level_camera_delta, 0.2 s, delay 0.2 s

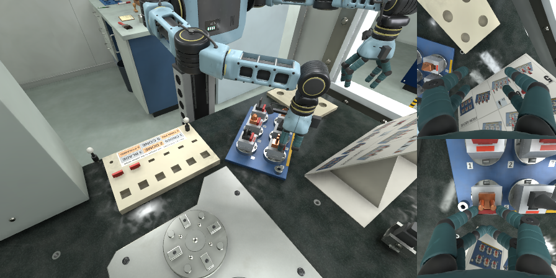R 234 464 427, 0 100 -1, 42 1 91, 25, tips 19 -20 131, 19 22 131, -19 5 126, -19 -5 126. L 478 348 596, 0 100 0, 99 0 -11, 60, tips 19 38 131, 19 -38 131, -19 -38 131, -19 38 131. Base. Camera 548, -2 71 70, 100 2 0

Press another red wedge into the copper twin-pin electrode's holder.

R500502500500500500505t500497500i500503500m500503500r500497500 L500500500500500500499t500500500i500500500m500499500r500500500 B500500500
